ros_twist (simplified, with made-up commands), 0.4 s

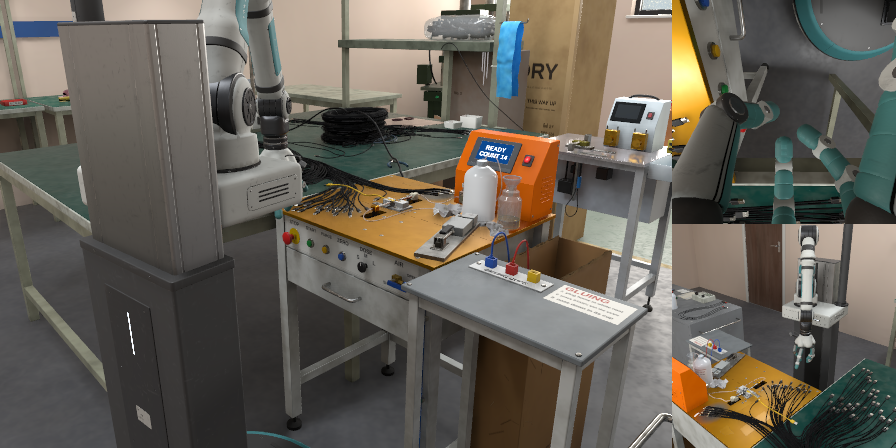R 363 179 846, 1 0 -100, -47 88 0, 26, tips 0 -21 146, 112 -36 129, 13 17 146, -12 17 146, -112 -36 129. Base. Camera -571 -832 1277, 71 62 -33, 66 -75 -1

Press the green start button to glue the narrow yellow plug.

twist: {linear: {x: -0.096, y: 0.015, z: -0.222}, angular: {x: -0.01, y: -0.01, z: -0.38}}
gripper: {position: 0.026}
thumb: {thumb_x: 0.000, thumb_y: 0.000, thumb_z: 0.000}
index: {index_x: 0.000, index_y: 0.000, index_z: 0.000}
middle: {middle_x: 0.000, middle_y: 0.000, middle_z: 0.000}
ring: {ring_x: 0.000, ring_y: 0.000, ring_z: 0.000}
little: {little_x: 0.000, little_y: 0.000, little_z: 0.000}
cmd_vel: {linear: {x: 0.000, y: 0.000}, angular: {z: 0.000}}
